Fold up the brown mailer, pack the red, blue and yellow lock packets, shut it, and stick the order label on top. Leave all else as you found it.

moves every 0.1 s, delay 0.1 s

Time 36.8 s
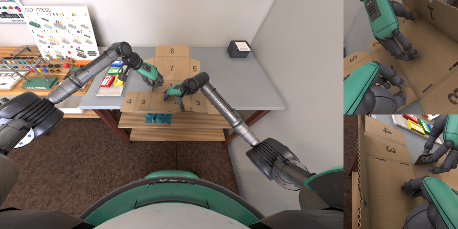C557 R501619344502600500420502560096t515488623i521606624m504606625r487607622l472604602e575589270 L471609366486595527401485504012t515450621i523438623m504409625r488409622l473409609e410561287 E500552

L499516483
L500518484
L500520486
L500521487
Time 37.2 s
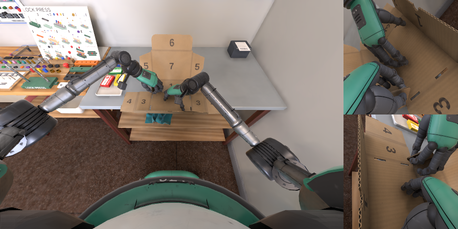C557 R502619344502600500420502560096t515488623i521606624m504606625r487607622l472604602e575589270 L471613360486595527401485504012t516451621i523437623m504409625r488409622l473409609e408563283 E500552

Rm498507500 L500520491
L501518496e500502499
L502517499
L501517500
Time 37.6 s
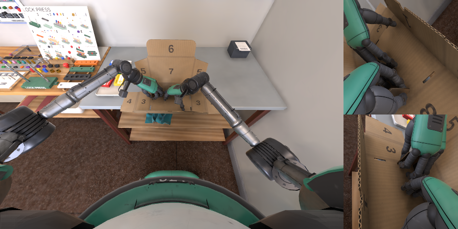C557 R502619344502600500420502560096t515488623i521606624m504606625r487607622l472604602e575589270 L471619356486596526401485504013t516451622i523437623m504409625r488409622l473409609e406565281 E500552

Rm499506500 L500522500t499495496i499515494l500498499
L500526500t499497497m500498502
L499526500t498498497m500498502
Rm500504501 Lt499491496m501497503
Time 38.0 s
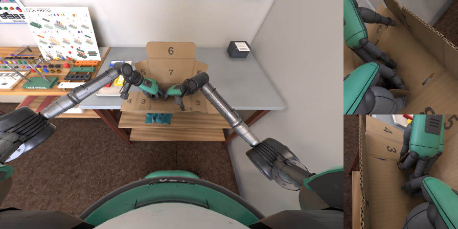C557 R502619345502600500420502560096t515488623i521606624m503608625r487607622l472604602e575589271 L472621357489595528401487504013t516456623i523442621m503414623r488409622l473410609e406566282 E500552

Lt500485494m502495502
Rm500503501 Li498510496m503493502
Rm500503501
R500512502m500502501 Lm501495502
R501503502 Lm502496502
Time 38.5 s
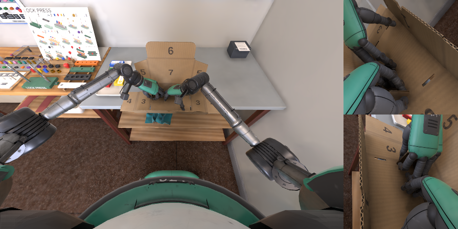C557 R502619345502600500420502561096t515488623i521606624m504608625r487607622l472604602e575589271 L472621357490595528401488504013t516458622i522444620m503415622r488409622l473411609e406566282 E500552

R502491503
R503475504m500500501 Lm504496503
R505461504m500497499 Lm504497503
R515462503497501500500m501496499 Lm505498503
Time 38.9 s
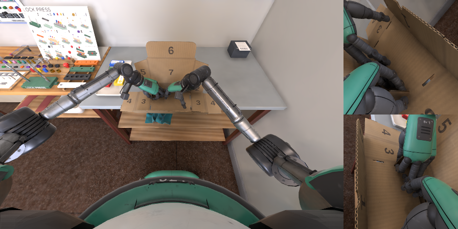C557 R503612344505600497420506560096t515488623i521606624m503610626r487607622l472604602e575588272 L473621357489596527401488504013t516458622i522444620m504415622r488409622l473411609e406566281 E500552

R528468504495502502500
R544481505493504504500 L496523500497501509500
R555493505492505506500 L497523500497501516500
R562500505491506507500e526498484 L498524500498500519500
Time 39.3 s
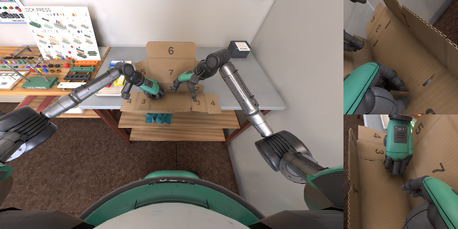C557 R517601344501600490423507563096t515488623i521606624m504606625r487607622l472604602e581584275 L473621357486595528401484504013t517458623i522444620m504416621r488409622l473411609e407566282 E500552

R563501505490505507500 L496524499498500519500m500497503
R561501505490505506500 L493524499497500515500i499512495m499496503
R559502506491506506500 Li499512494m498493503r499495501
R552501506492505505500 Li499512494m498492503r500496501
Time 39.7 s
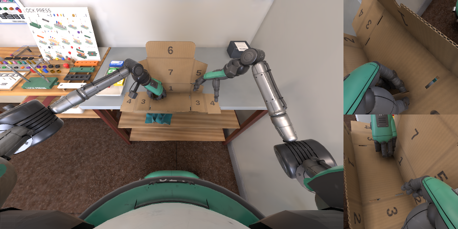C557 R542601345490597478427508568096t515488623i521606624m504606625r487607622l472604602e591583269 L474620357472591529405470503012t517460623i521445621m504420619r487412620l473410609e410564286 E500552

R544502505493504504500 Li499513493m499490502
R533501505494503503500 Lr502498502
R523502504496502502500
R512502504
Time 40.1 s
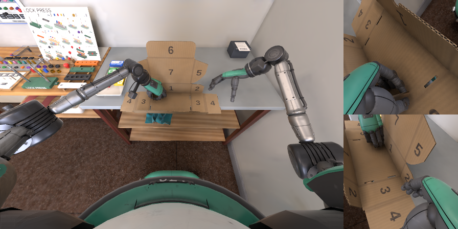C557 R560600346482594470430509571096t515488623i521606624m504606625r487607622l472604602e598579267 L474621357472591530405470504013t517460623i522445620m503419619r486410620l473410609e410564286 E500552

R503502503499501500500
R499502504
hold
hold
hold
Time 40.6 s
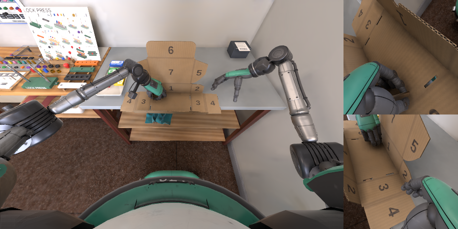C557 R561601346482594470431510572096t515488623i521606624m504606625r487607622l472604602e598579267 L474621357473591530405470504013t517460624i522445620m504419619r486410620l473410609e410564285 E500552

Rm500497500
Ri498500500m499480498r500489501l500497502
Ri496500500m500453483r500455492l501476507
Ri495500500m502444459r502435464l506444494
Rm502459454r503448446l507438467
Ri498499500m502483466r502477454l505460454
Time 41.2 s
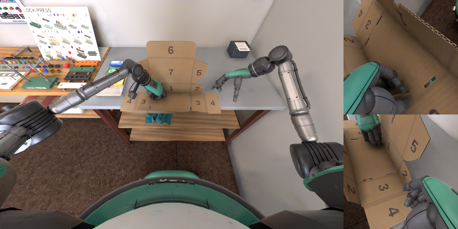C557 R561601346482594470431510572080t515488623i517606624m504560609r488563614l474578609e598579267 L474621357473591530405470504013t517460624i522445620m504419619r486410620l473410609e410564285 E500552

Rr501497477l501489463
Rl500501486
Rr500500498l501500497
Rl501500498
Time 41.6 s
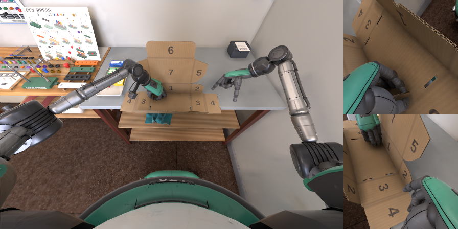C557 R561601346482594470431510572071t515488623i516605624m506543575r490540568l478539562e598579267 L474621357473591530405470504013t517460624i522445620m504419619r486410620l473409609e410564285 E500552

Rr500501499
hold
hold
Rl500500499
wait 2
R499508515497502502500t500501500i499496501
R498514529495505505500t500506501i499490501
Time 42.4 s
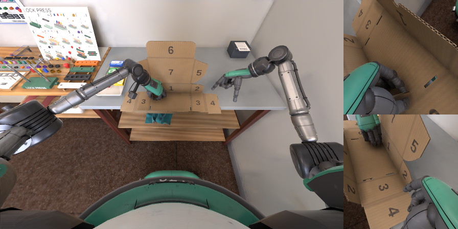C557 R561601346482594470431510572071t515488623i516605624m506543575r490540566l479539560e598579267 L474621357472591530405470504013t517460624i522445620m504418619r486410620l473409609e410564285 E500552

R497519540493508507500t500511501
R495521542493509508500t500508501i500493501
R485518536494507507500t500506500i500494500
R475514527497505504500t500505500
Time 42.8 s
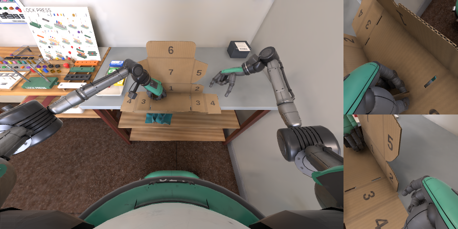C557 R559607360469588463437510577056t515498624i515595625m506543575r490540566l479539560e591576277 L474620357473591530405470504013t517460624i522445620m504418619r486410620l473409609e410564285 E500552

R468509517499503501500t500509501i500491501m500500499r500500499
R468506507t500503500i500499500r500499500
R480503491i500501500
R493504476
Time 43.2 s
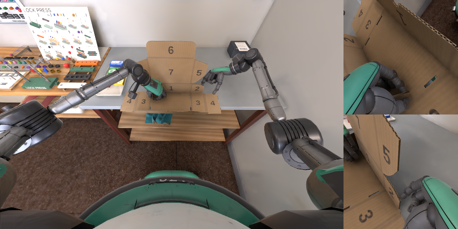C557 R546609363466586463440510579047t515504625i515589625m506543574r490540566l479539560e584577281 L474621357473591530405470504013t517460624i522445620m504418619r487410620l473409609e410564285 E500552

R496503469503498497500
R488501469507496494500r500501500
R477500473512494490500
R469501479516493488500
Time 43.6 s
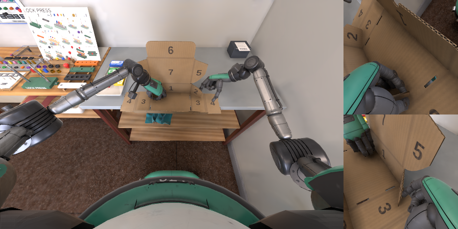C557 R543610351472591469438507578050t515503624i514592625m506543574r490540566l479539560e588583271 L474621357473591530405470504013t517460624i522445620m504419619r487410620l473409609e410564285 E500552

R464502490518493487500i501498500
R461503499518494487500
R463505510519495490500
R468507517521495493500
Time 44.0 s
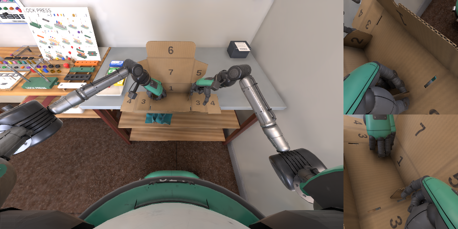C557 R530610347491599493432498574048t515503624i515589625m506543574r490540566l479539560e589588263 L474621357473591530405470504013t517460624i522445620m504419619r487410620l473409609e410564285 E500552

R478508520522497498500i501501501
R486508519520498502500
R494507514512499503500
R499504507503500502500i500502500
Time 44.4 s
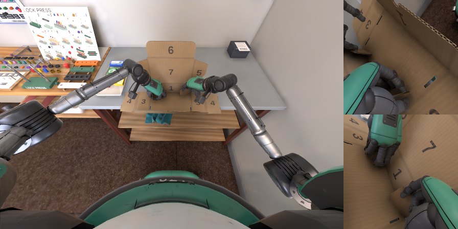C557 R522612354492597522429479568048t515503624i516589626m506543574r490540566l479539560e586591260 L474620357473591530405470504013t517460624i522445620m504418619r486410620l473409609e410564285 E500552

R508500497491501501500
R517497490482502501500i500502499
R524495486477502501500
R528496484476500501500i499502499
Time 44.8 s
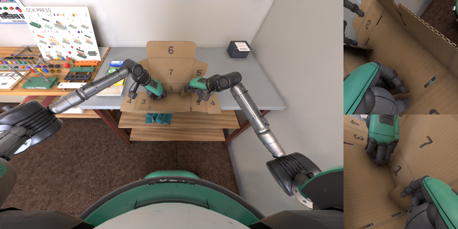C557 R527611349490599504431490572049t515503624i516591626m506543574r490540566l479539560e588589261 L474621357473591530405470504013t517460624i522445620m504418619r486410620l473409609e410564285 E500552

R534495486484492496500
R539495488493484492500i499500500e520486502
R542497483500482492500i500499500e525488489
R542499475502486494500e529491475
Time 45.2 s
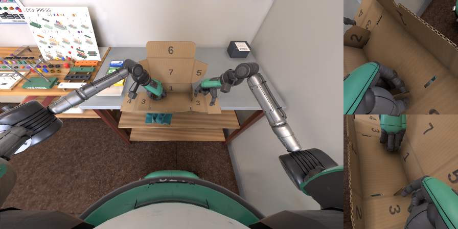C557 R541609343498600491421504562050t515503624i515592625m506543574r490540566l479539560e594585262 L474621357473591530405470504013t517460624i522445620m504418619r487410620l473409609e410564285 E500552

R539501468502491496500 L491525500
R535502467502494497500
R527503473502496498500
R519502481502498499500
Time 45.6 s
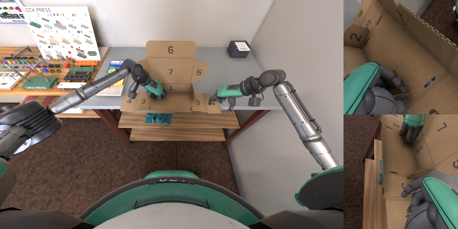C557 R557609329504600497415505552049t515503624i515591625m506543574r490540566l479539560e606581249 L474620357473591530405470504013t517460624i522445620m504418619r487410620l473409609e410564285 E500552

R509502492
R503502499
hold
hold
hold
